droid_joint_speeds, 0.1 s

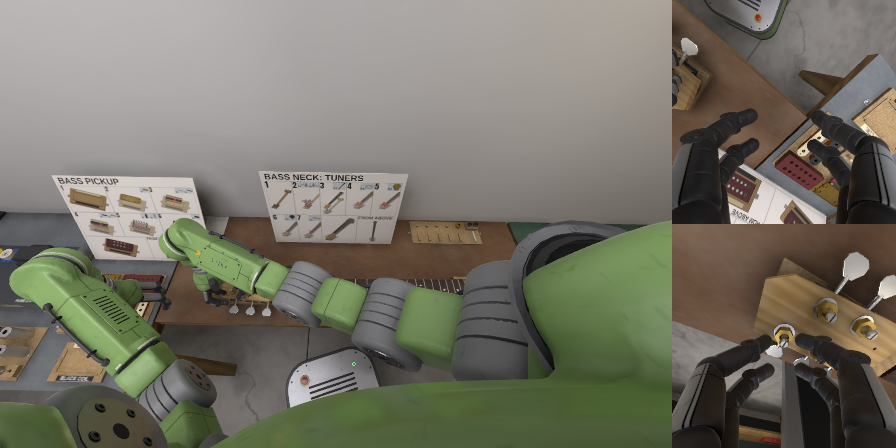R joints -50 36 17 40 141 129 -97, 395 223 74, -21 -4 -98, 19 -98 0, 23, tips 18 -19 146, 18 20 146, -18 19 146, -18 -19 146. L joints 35 -26 73 65 121 147 18, 386 412 134, 0 0 -100, -39 92 0, 55, tips 19 36 147, 18 -36 147, -18 -36 147, -18 35 147. Torso joints 838. Base. Head -16 57. Camera 100 -16 791, 52 -15 -84, -28 -96 0

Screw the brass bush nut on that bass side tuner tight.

[-0.02, -0.10, -0.01, 0.12, 0.07, -0.16, 0.06, 0.84, 0.010, 0.031, 0.000, 0.000, -0.025, 0.001, 0.000, -0.032, -0.001, 0.000, 0.029, -0.001, 0.00, -0.01, 0.00, 0.01, 0.00, 0.00, 0.00, 0.56, 0.000, 0.000, 0.000, 0.000, 0.000, 0.000, 0.000, 0.000, 0.000, 0.000, 0.000, 0.000, 0.000, 0.000, 0.000, 0.00, 0.00, 0.00]
